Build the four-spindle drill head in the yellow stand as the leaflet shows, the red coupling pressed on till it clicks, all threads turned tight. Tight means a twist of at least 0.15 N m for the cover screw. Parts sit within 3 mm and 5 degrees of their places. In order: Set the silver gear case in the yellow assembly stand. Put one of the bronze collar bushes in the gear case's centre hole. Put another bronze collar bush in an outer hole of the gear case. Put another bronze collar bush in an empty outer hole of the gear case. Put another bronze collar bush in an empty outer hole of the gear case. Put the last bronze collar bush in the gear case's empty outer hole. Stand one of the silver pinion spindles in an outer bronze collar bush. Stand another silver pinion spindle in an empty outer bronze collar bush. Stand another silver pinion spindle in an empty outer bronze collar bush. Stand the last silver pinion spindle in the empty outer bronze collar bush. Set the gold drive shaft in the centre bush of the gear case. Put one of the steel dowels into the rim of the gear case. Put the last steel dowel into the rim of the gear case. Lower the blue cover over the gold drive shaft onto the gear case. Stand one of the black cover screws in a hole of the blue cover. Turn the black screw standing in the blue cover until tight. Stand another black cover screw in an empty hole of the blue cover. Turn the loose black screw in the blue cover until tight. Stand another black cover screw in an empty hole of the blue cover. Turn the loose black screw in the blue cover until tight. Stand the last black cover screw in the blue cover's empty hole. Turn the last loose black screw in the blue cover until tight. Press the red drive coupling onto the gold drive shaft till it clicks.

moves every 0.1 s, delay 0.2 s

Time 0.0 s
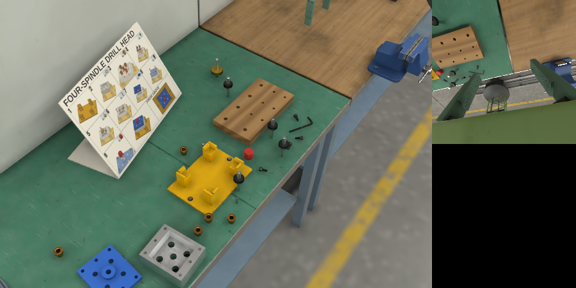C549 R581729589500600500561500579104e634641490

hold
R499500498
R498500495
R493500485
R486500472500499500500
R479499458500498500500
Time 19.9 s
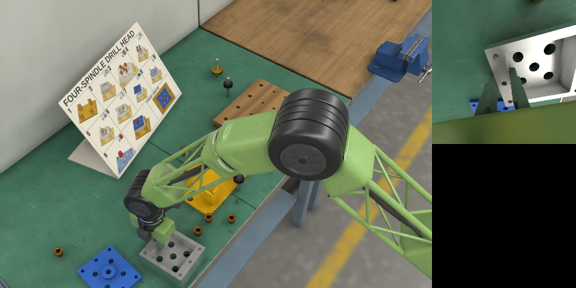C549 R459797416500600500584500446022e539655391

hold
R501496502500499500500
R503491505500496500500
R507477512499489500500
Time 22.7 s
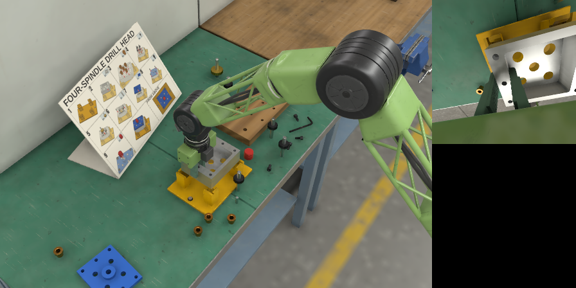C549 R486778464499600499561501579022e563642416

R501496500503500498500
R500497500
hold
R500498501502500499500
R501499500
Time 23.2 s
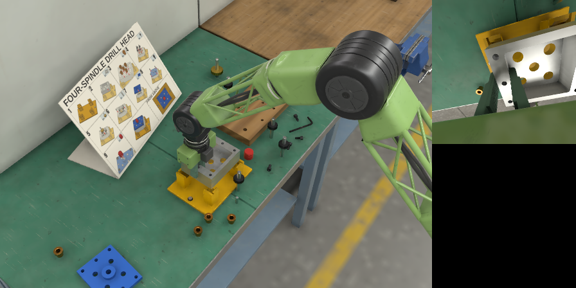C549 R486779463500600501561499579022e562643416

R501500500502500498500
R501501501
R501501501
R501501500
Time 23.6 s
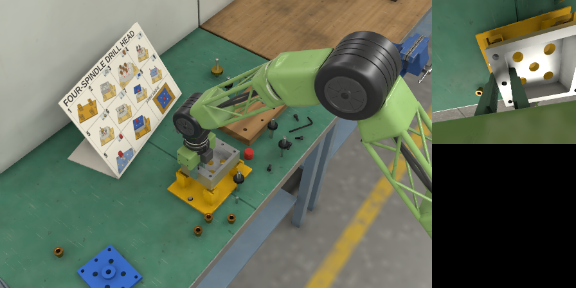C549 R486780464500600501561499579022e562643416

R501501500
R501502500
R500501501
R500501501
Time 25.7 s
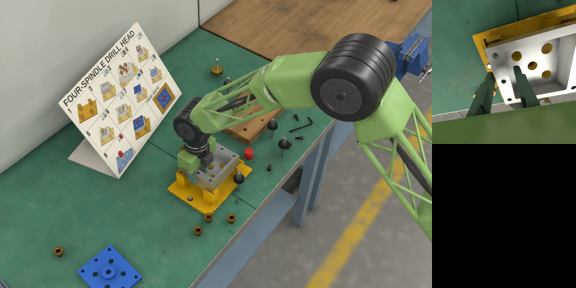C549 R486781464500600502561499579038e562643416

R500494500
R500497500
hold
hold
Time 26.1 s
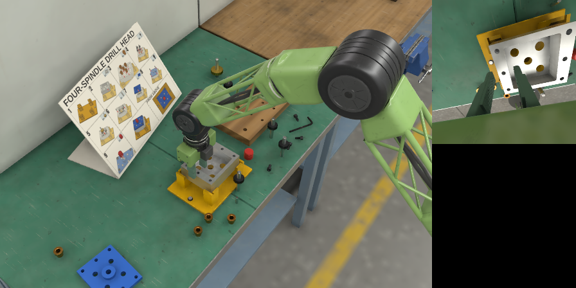C549 R486776464500600502561499579038e564641415

R498496498
R493492496
R482493490
R469497483500500500497
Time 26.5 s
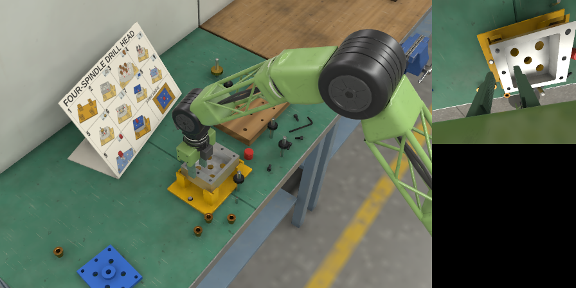C549 R485775463500600502561499579038e563641414

R457500476500499500500
R450500473
R447501471
R446501470499500500500
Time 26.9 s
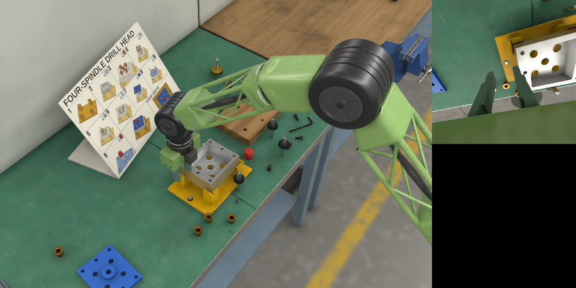C549 R470773455500600502561499580035e554647409

R446500470
R446500471
R446500471500499501500
R446501470
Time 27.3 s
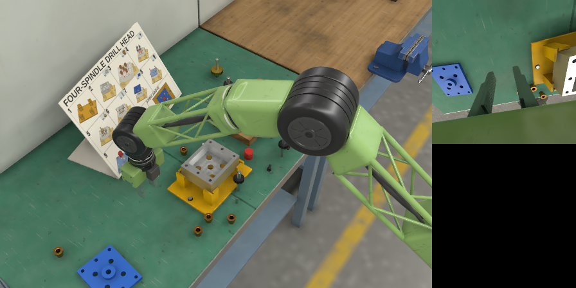C549 R447773441501600501561499579035e539658401

R446501470
R446500471499499500500
R446502471
R447504471
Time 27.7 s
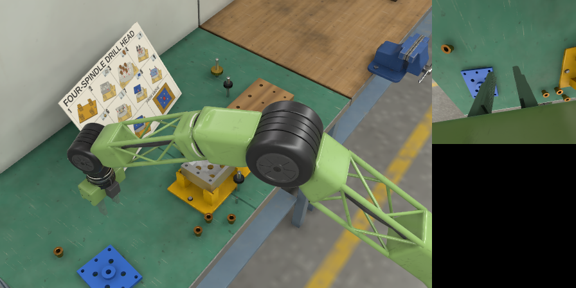C549 R423773428501600501560499580035e525675394

R452511473
R459520478
R470528485
R482531491500499501500
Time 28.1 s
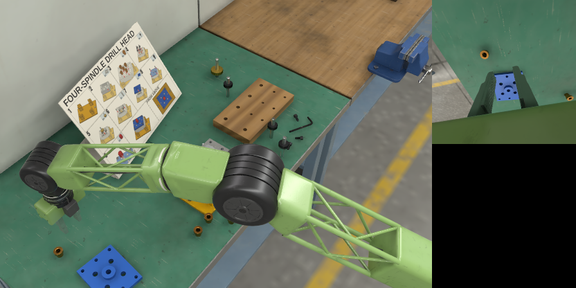C549 R401776415501600500559499580035e510700388

R492523496
R497512499
R500505501
hold
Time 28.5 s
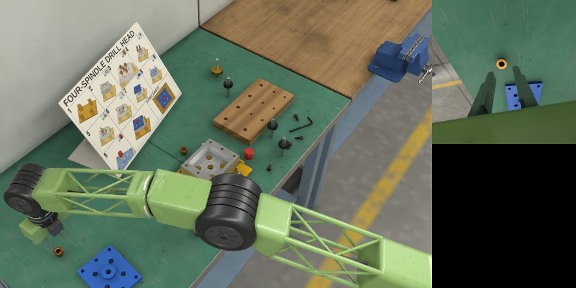C549 R394787411500600500559500581035e506710387

hold
R500500500
hold
hold
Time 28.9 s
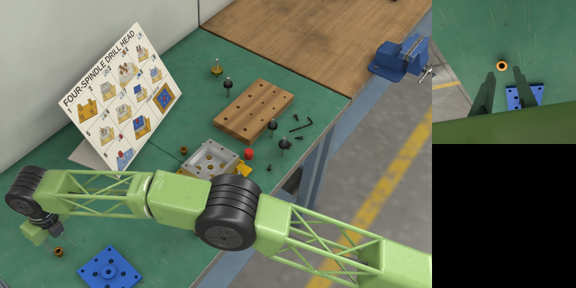C549 R394788412500600500559500581035e506710387

R498502499
R496505498
R497511498
R499516500
R500519500
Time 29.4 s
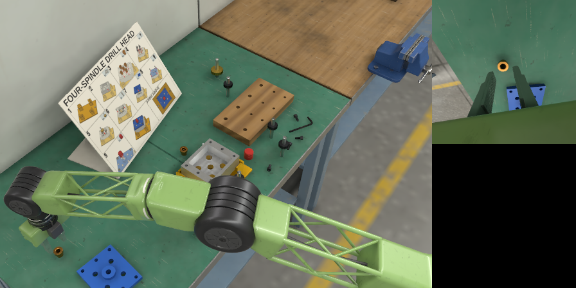C549 R393790411500600500559500581035e505712387

R500519500
R500512500
R500506500
hold
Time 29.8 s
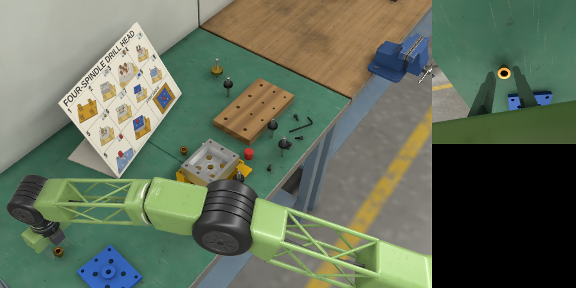C549 R393798411500600500559500581035e504715387

R500501500
R500501500500500500478
R500500500
hold
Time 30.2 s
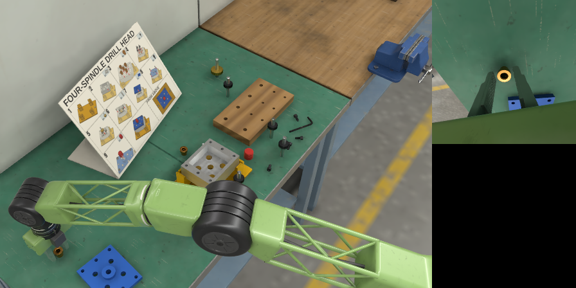C549 R393799411500600500559500581035e504715387

hold
hold
hold
hold
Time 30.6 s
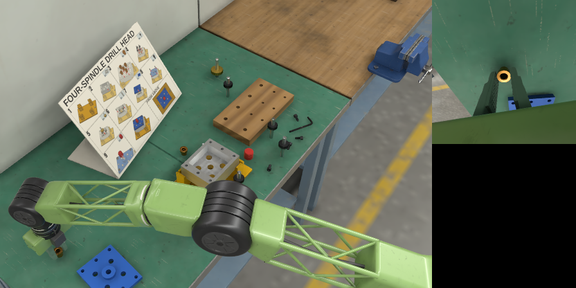C549 R393799411500600500559500581024e504715387

hold
R503496502
R508490505
R518474511
R529462517
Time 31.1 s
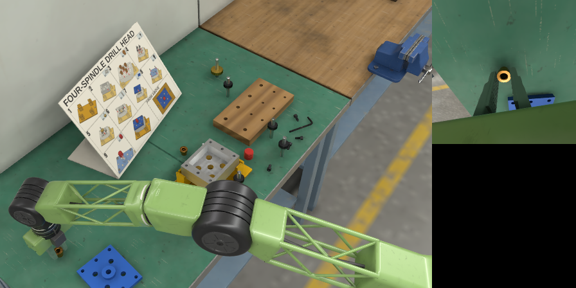C549 R394798411500600500559500581023e505712387

R538454523
R542455525
R546457528
R550459530
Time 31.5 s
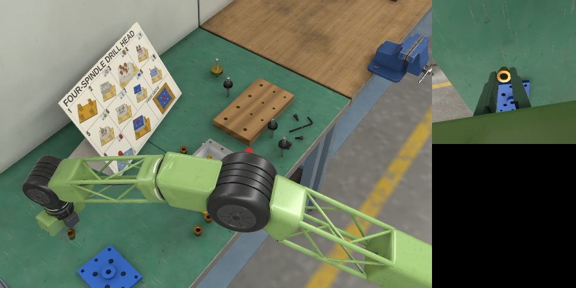C549 R407781420500600500559500581023e518686392

R553469532
R553483532
R553494532
R553498532500499499500
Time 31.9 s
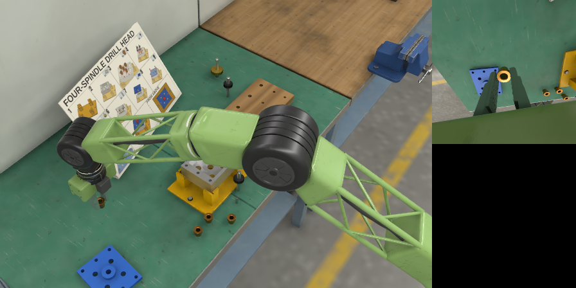C549 R430766434499600500559500581023e535663399

R553499532
R553500532
R553499532
R553499532
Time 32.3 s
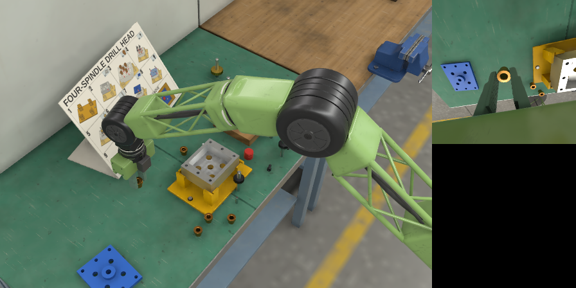C549 R453765448500600500558500581023e549650406

R553501532
R553501532
R549507530
R544518527
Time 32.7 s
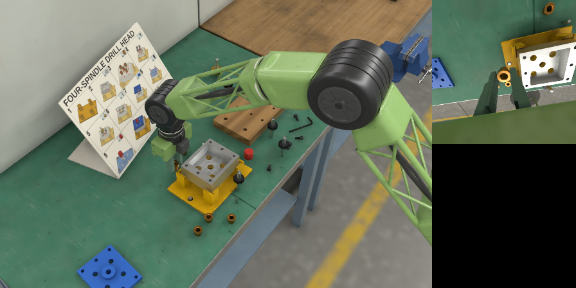C549 R476766463500600500558500581023e563641414

R533527521
R521531513
R510526506
R504516502
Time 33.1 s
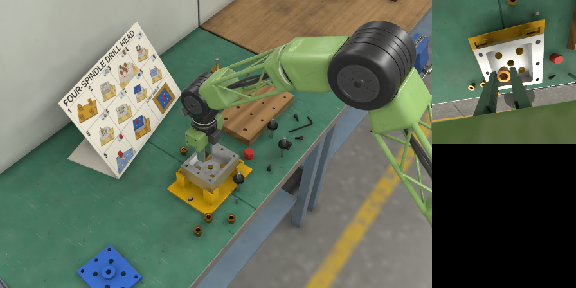C549 R494774474500600500558500581023e568641422

R501506500
hold
R500500500
hold
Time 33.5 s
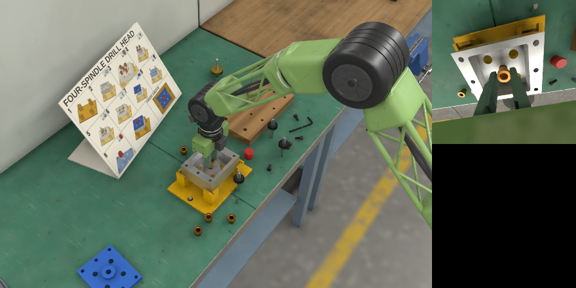C549 R495781475500600500558500581023e567643423

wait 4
R500501499
R499502499
R499503499
R500503500
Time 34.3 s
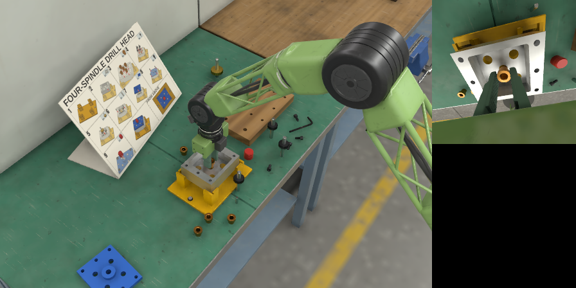C549 R495781474500600500558500581023e567643423

R500504500
R500504500
R500504500
R500503500
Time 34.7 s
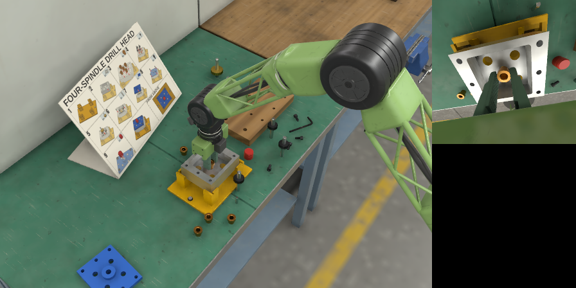C549 R495783474500600500558500581023e566644423

R500504500
R501504500
R501504500
R500504500
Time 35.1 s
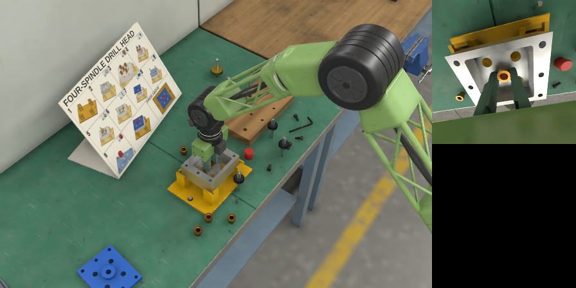C549 R495785474500600500558500581023e565645424

R500503500
R500502500
hold
R500501500500500500510
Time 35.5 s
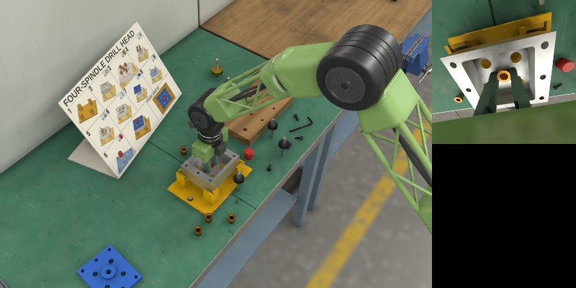C549 R495786474500600500558500581023e565645424

R500501500500500500504
hold
hold
hold
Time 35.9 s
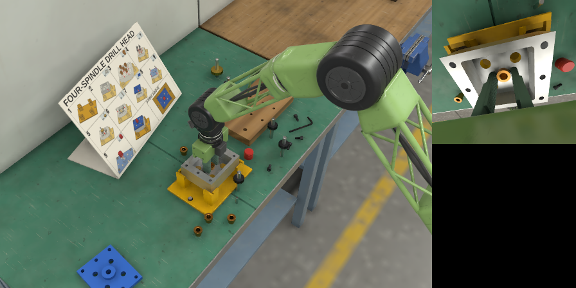C549 R495786474500600500558500581027e565645424

hold
R500497500
R500490499500499500500
R502475494500497500500
R506463487500495500508
R513461473500490500500
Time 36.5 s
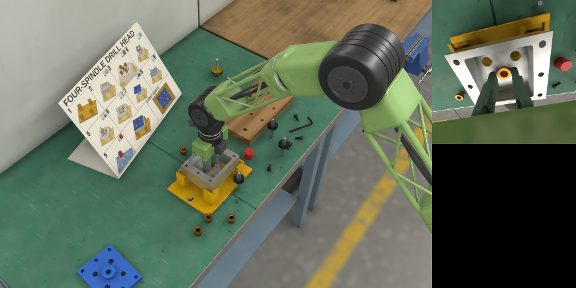C549 R496781473500600500556500583028e567642422

R518468460500484500500
R522485450500480500500
R525505447500479500500
R522524451499481500500
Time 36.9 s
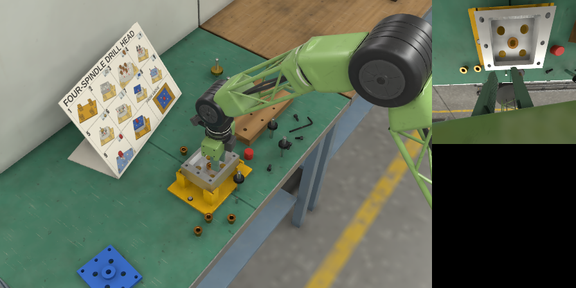C549 R503768457500600500536500593031e577629409

R519535458499483499500
R513539472500489499500
R507534485500494500500
R503523494
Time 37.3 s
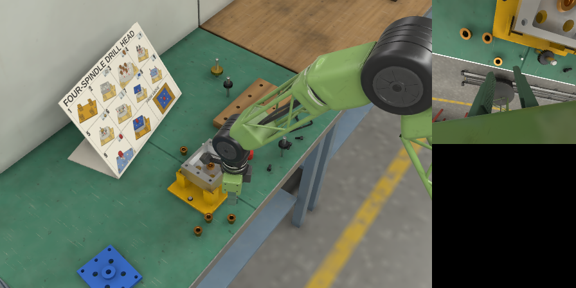C549 R512781439500600500513500599036e575628403

R500512499
R500504500
hold
hold
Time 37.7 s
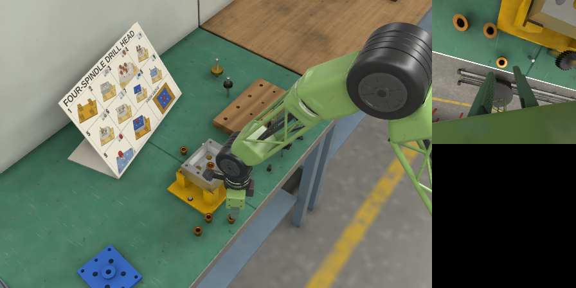C549 R513788438500600500510500599036e571631405

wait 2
R499502499
R499505498
R499511498
R500516499
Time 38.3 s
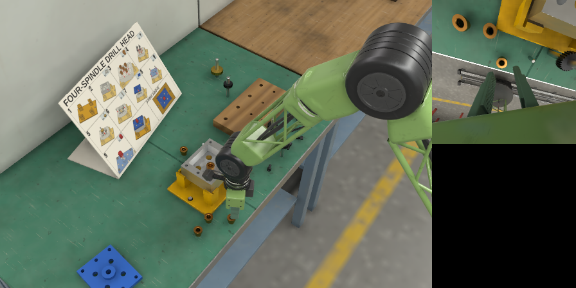C549 R512789437500600500511500599036e571631405

R500519500
R500518500
R500513500
R500507500
